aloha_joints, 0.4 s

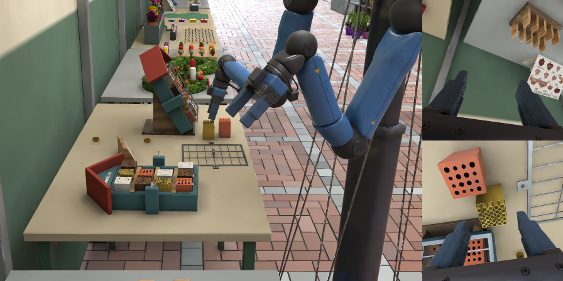R joints 91 10 95 13 -98 -59, 125 -659 111, 23 -13 -97, 49 87 0, 70. L joints -10 18 135 0 -109 0, 555 132 406, 69 -12 -71, 17 99 0, 72. Torso joints 805. Base. Camera 1244 1083 797, -50 -78 -36, -85 53 2
[-0.175, 0.321, 2.357, -0.003, -1.897, 0.003, 0.77, 1.584, 0.172, 1.667, 0.233, -1.706, -1.023, 0.74, 0.805, 0.000, 0.000, 0.000]

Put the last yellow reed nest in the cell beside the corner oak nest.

[-0.176, 0.322, 2.357, -0.004, -1.897, 0.003, 0.77, 1.573, 0.175, 1.602, 0.230, -1.644, -1.027, 0.70, 0.805, 0.000, 0.000, 0.000]
